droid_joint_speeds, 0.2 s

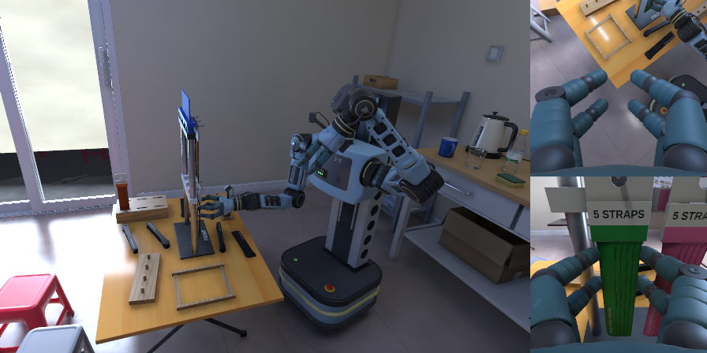R joints 6 -6 -12 104 -61 -35 141, 624 -210 650, 95 -30 -1, -30 -95 1, 35, tips 18 -25 130, 19 26 131, -19 26 131, -19 -25 130. L joints 120 52 -71 81 114 -101 80, 488 224 972, 33 -44 -84, -80 -60 0, 22, tips 19 19 131, 19 -19 131, -19 -20 131, -19 19 130. Torso joints 351. Base. Camera 1108 832 1303, -56 -73 -40, -81 59 6

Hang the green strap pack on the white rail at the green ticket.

[0.00, 0.00, 0.00, 0.00, 0.00, 0.00, 0.00, 0.82, 0.000, -0.005, 0.005, 0.000, 0.000, 0.000, 0.000, 0.000, 0.000, 0.000, 0.000, 0.000, 0.00, 0.00, 0.00, 0.00, 0.00, 0.00, 0.00, 0.79, 0.000, 0.000, 0.000, 0.000, 0.000, 0.000, 0.000, 0.000, 0.000, 0.000, 0.000, 0.000, 0.000, 0.000, 0.000, 0.00]
